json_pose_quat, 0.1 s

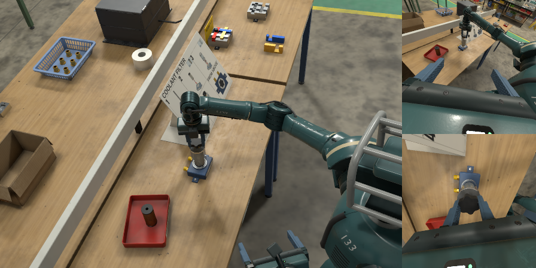R 547 -460 159, 0 0 -100, -100 -5 0, 39. L 318 82 435, 28 -86 -44, -96 -29 -3, 110. Base. Camera 355 577 1390, 11 -66 -75, -99 -6 -9
{"right": {"position": [0.547, -0.460, 0.159], "rotation": [0.003, 0.724, -0.690, -0.001], "gripper": 0.039}, "left": {"position": [0.318, 0.082, 0.435], "rotation": [0.305, 0.678, -0.510, 0.433], "gripper": 0.110}, "base": [0.000, 0.000, 0.000]}

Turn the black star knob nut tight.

{"right": {"position": [0.547, -0.461, 0.158], "rotation": [0.000, 0.528, -0.849, -0.005], "gripper": 0.029}}
